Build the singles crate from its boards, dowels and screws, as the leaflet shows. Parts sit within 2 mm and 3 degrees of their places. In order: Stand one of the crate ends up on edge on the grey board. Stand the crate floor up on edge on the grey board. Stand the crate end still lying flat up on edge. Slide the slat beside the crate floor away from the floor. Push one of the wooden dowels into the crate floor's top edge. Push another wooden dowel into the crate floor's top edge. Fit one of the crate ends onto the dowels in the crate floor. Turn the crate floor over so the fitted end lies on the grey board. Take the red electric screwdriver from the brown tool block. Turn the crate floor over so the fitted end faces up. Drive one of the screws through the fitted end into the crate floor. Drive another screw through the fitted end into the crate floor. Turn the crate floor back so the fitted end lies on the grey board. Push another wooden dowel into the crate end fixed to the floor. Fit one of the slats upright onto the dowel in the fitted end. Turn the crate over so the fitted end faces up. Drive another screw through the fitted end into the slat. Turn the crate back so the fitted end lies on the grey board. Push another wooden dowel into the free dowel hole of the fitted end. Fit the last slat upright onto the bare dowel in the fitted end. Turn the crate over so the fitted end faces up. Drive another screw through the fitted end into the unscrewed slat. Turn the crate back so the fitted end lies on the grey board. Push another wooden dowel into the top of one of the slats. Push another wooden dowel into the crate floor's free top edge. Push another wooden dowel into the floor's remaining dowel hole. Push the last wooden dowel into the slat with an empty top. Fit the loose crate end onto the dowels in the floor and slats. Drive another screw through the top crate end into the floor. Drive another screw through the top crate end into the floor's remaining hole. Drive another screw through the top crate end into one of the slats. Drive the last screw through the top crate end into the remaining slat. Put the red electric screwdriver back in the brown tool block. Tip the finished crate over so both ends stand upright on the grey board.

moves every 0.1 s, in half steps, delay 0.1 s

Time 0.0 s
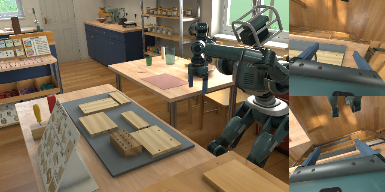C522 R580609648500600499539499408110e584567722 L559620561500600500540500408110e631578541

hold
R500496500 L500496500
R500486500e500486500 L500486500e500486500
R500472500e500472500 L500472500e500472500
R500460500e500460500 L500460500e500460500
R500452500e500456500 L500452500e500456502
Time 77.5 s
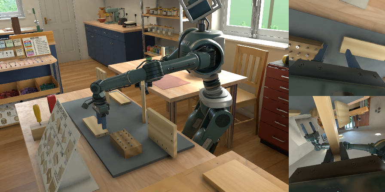C522 R489635619499501400600500499018e535627733 L436660552498600501451498587054e504583530

L565484425500506498500
L563488425500506498500
L563494425500506498500
L565498423498506496500
L565504425
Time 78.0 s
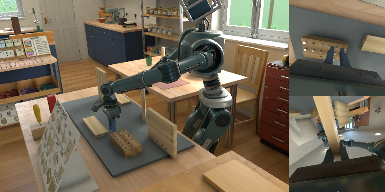C522 R489635619499501400600500499018e535627733 L455657529499600501456499590019e524578507

L559506430500504498500
L549508441500504498500
L535508457500504498500
L519506477
hold
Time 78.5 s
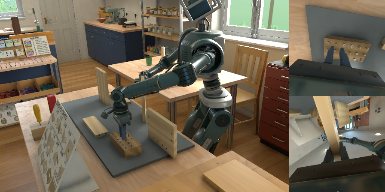C522 R489635619499501400600500499018e535627733 L466659516500600500459500591019e535579500

hold
hold
hold
L496510499
L492520499e487500508
L490528499e485502508
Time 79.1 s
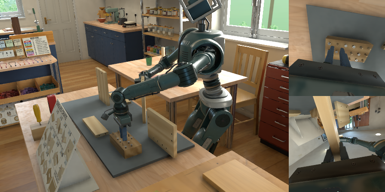C522 R489635619499501400600500499018e535627733 L466660516500600500459500591019e535580500

L492528499e487504508
L496526499
L498520500
L500512500
hold
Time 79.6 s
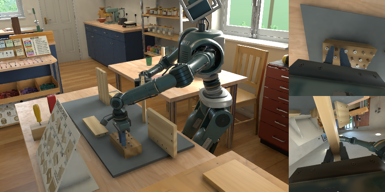C522 R489635619499501400600500499018e535627733 L464666516500600500459500591019e532581502

hold
L500500498500500500481
hold
hold
hold
hold
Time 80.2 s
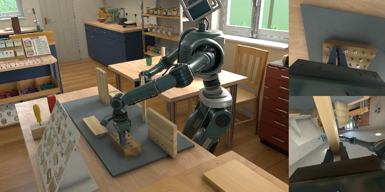C522 R489635619499501400600500499018e535627733 L464667515500600500459500591006e532581502

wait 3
L500490500
L500480502
R500506500 L500468502
L499462508
L501458526
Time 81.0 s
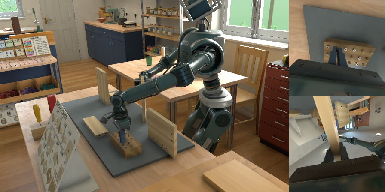C522 R489635619499501400600500499018e535627733 L465663516500600500459500591006e533580501

L504454548502498502500
L509450569
L511446585504496501500
L512442593
L512440593504498499500e485476510
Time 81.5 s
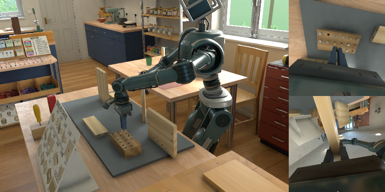C522 R489635619499501400600500499018e535627733 L467648532499600502457497590006e534575501

L514440591504498499500e483470512
L514440591504498501500
L516440591504498501500
L516440591
L516440591502498500500
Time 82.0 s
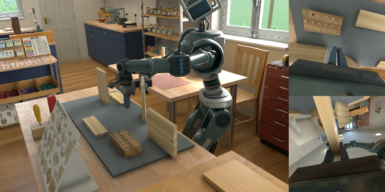C522 R489635619498501400600500498018e535627733 L470634554497600505456495590006e529569504

L518440590
L520442590e465458539
L524444592
L526448593
L529454595500502498500
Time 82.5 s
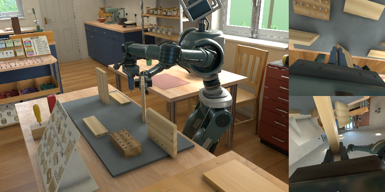C522 R489635619498501400600500498018e535627733 L476618578497600505455494589006e520560514

L533464597498502498500
L537472596498504498500
L539486596496504499500
L540498592496504499500
L534508576496504499500e473478570
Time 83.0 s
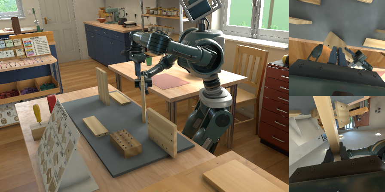C522 R489635619499501400600500499018e535627733 L485609604499600502457497590006e510551531

L528510557498504498500
L514506530
L505504509
L500502500500500500500
hold
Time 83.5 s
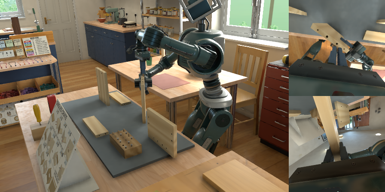C522 R489635619499501400600500499018e535627733 L491611616500600500459500591006e505548543

hold
L496506497
L493512495
L493516495
L494516497
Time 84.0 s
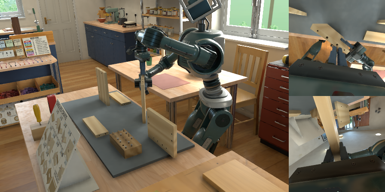C522 R489635619498501400600500498018e535627733 L491612616500600500459500591006e505549542

L496516499
L498514500
L500510500
L500510498
hold
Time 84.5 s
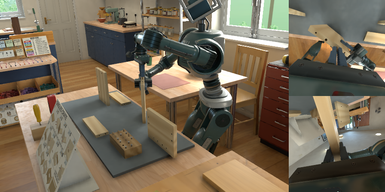C522 R489635619498501400600500498018e535627733 L490615616499600500459500591006e504551542

L500506500
hold
hold
L500500498500500500510
L498496496498500500509
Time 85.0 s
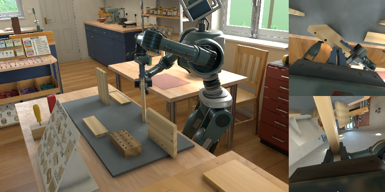C522 R489635619498501400600499498018e535627733 L490616616499600500459499591005e504551542

L500478500
L500466502
L500474502
hold
hold
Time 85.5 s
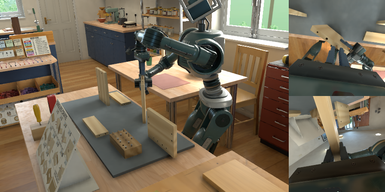C522 R489635619499501400600500499018e535627733 L490611616499600499459500591014e505549542

L500500500500500500486
hold
hold
hold
L500502500
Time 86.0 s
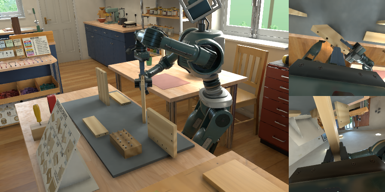C522 R489635619498501400600500498018e535627733 L490611616499600499459500591000e505549542

L500512500
L500524498
L500528498
L500528500
L500532500500500498500
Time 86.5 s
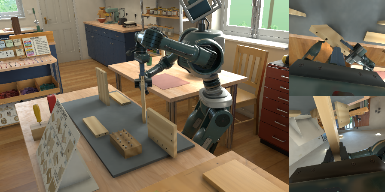C522 R489636619498501400600500498018e535627733 L490614616499600500459500591000e504550542

L500534498
L500530498
hold
L500518498
L500508498
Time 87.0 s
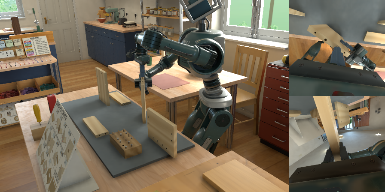C522 R489636619498502400600500498018e535627733 L490616616499600500459499591000e504551542

L500506498
L500504498
hold
hold
L499498496
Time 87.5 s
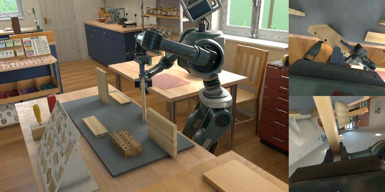C522 R489636619499502400600500499018e535627733 L490616616500600500459500591000e504551542

L495492493500500500519
L483488474
L470490454
L460502429
L456518413498502502500
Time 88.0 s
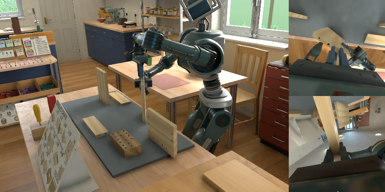C522 R489636619499502400600500499018e535627733 L487614610500600500459500591018e506552538

L460532406
L468540407e532526439
L474548407e535528441
L478552408e535532445
L484556409
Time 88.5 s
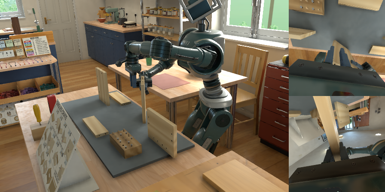C522 R489636619499502400600500499018e535627733 L477622586499600499460500592019e513559521

L486558411500500500500
L488558411
L490560410
L492560410
L492558410500500498500
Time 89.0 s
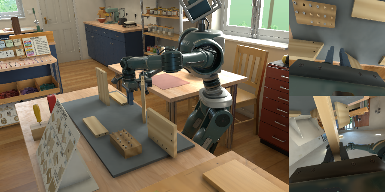C522 R489636619499502400600500499018e535627733 L473639560499600499460500592019e526570507

L492558410e533520476
L490556409
L488552409500498500500
L490548410
L490538425
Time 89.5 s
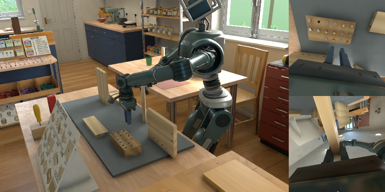C522 R489636619499502400600500499018e535627733 L470654536500600500460500591019e533576501

L493528444500500500500
L496514470
L499504490
hold
hold
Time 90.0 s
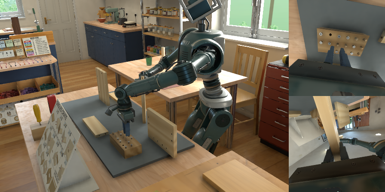C522 R489636619499502400600500499018e535627733 L469659526500600500459500591019e535578500

hold
hold
L498500502
hold
hold
hold
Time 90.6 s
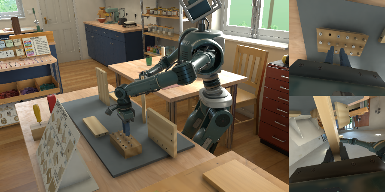C522 R489636619499502400600500499018e535627733 L469659526500600500459500591019e534578501

L498510498
L494520499
L494528499
L494528497
L496524499
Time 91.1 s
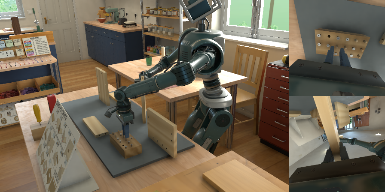C522 R489636619499502400600500499018e535627733 L468663526500600500459500591019e533579501

L498520500
L500512500
hold
hold
L500500500500500500481
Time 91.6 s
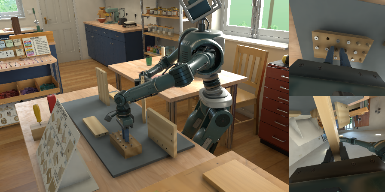C522 R489636619499502400600500499018e535627733 L467667526500600500459500591019e532580502

hold
hold
hold
hold
hold
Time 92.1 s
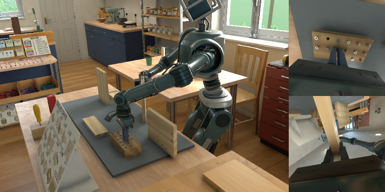C522 R489636619499502400600500499018e535627733 L468667526500600500459500591006e532580502

hold
hold
L500490500
L500480500
L500470500
L501464504e508482497
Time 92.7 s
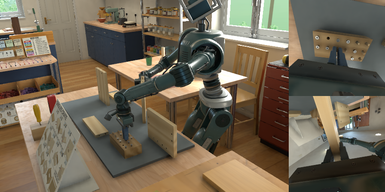C522 R489636619499502400600500499018e535627733 L468665526500600500459500591006e532580502

L500458518
L502452534500500500500
L505444554
L507438570500500502500
L508434578
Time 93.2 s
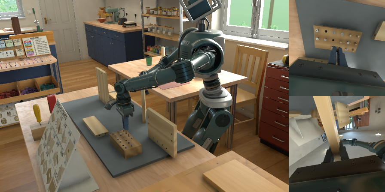C522 R489636619499502400600500499018e535627733 L468653533499600500459500591006e533575501

L510434579502500502500
L511434581
L513434581e475466521
L513432581500500500500e471462526
L515434581500500502500e471464528
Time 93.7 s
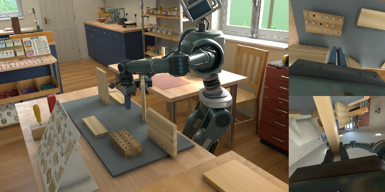C522 R489636619499502400600500499018e535627733 L472633556498600501459499591006e527567506

L519438580e472466530
L519438582e470464534
L521442584e467462541
L527446585
L531454587
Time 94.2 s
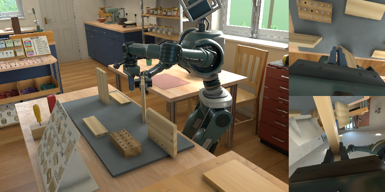C522 R489636619499501400600500499018e535627733 L476618576497600500459498591006e521559514

L538464590502500498500
L544478589499500496500
L547490585499500496500
L541500567
L532506548502500498500
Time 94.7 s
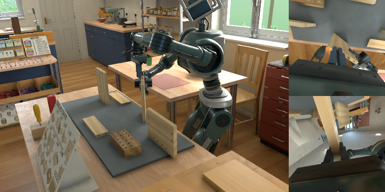C522 R489636619499501400600500499018e535627733 L487610599499600500459500591006e512551528

L517506526e492492519
L505502509
hold
hold
hold
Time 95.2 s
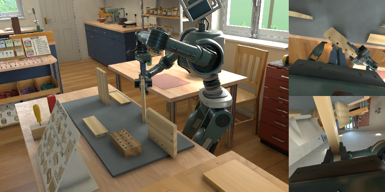C522 R489636619498501400600500498018e535627733 L492611605500600500459500591006e510549532

hold
L496508499
L494514497
L492518497
L494516499
L496516501
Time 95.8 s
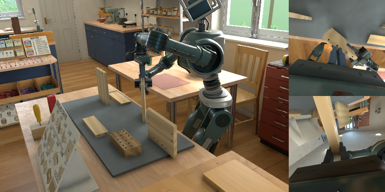C522 R489636619498501400600500498018e535627733 L490613605500600500459500591006e509550532

L498514500
L500512500
L500510500
L500506500
hold
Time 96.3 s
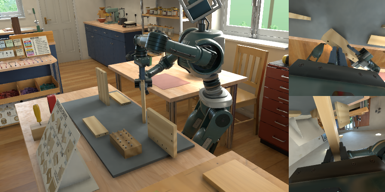C522 R489636619498502400600500498018e535627733 L490616605500600501459499591006e509552532

hold
hold
L500500500500500500510
L500494500500500500509
L500478500
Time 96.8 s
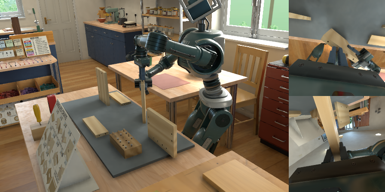C522 R489636619498502400600500498018e535627733 L490616605500600501459499591013e509552532

L498464500
L498472500
hold
hold
L500500500500500500485
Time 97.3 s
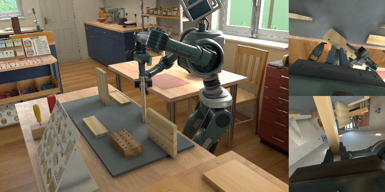C522 R489636619499502400600500499018e535627733 L490611605500600501459499591015e510550532

hold
hold
hold
L498502500
L498512500
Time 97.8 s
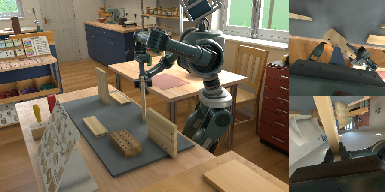C522 R489636619499501400600500499018e535627733 L490611605500600501459499591000e510550532

L500522500
L502528500
L500526500
L498530500
L500532498
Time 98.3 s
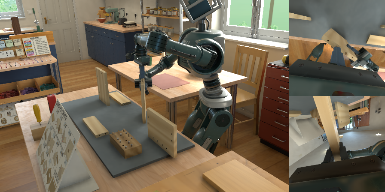C522 R489636619498501400600500498018e535627733 L490615605499600501459499591000e509551532

L500530500
L500526500
L500514500
L500506498
L500504498
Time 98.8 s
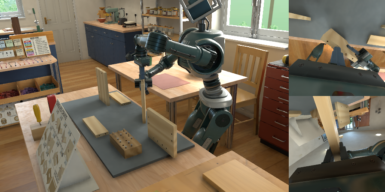C522 R489636619498502400600500498018e535627733 L490616605499600501459499591000e509552532

hold
hold
L500510500
L500516500
L500520500
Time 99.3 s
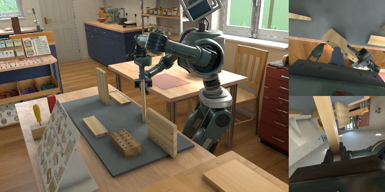C522 R489636619498502400600500498018e535627733 L490616605499600501459499591000e509552532

L498524498
L500524498
L500522500
L500508498
L500494498
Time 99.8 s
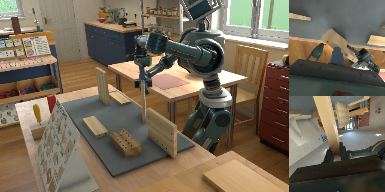C522 R489636619498502400600500498018e535627733 L490616605499600501459499591000e508552532

L498484498e506486501
L500478500500500500500
hold
L500494500
hold
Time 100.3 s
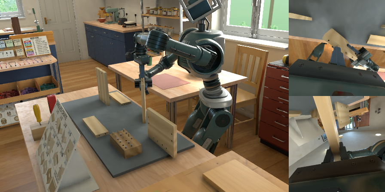C522 R489636619499502400600500499018e535627733 L490613605500600500459500591000e509550532

hold
L502494488502502502540
L509488473506506501540
L517480445511512505540
L524476424513516506532
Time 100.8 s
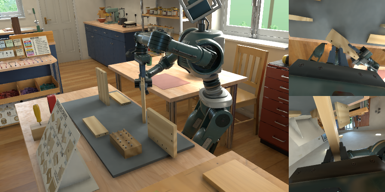C522 R489636619499502400600500499018e535627733 L492610599498600504464495593019e514551524

L529476410515518508500
L530480407515520510500
L532482405516522512500
L534486403514522512500
L534490403514522512500
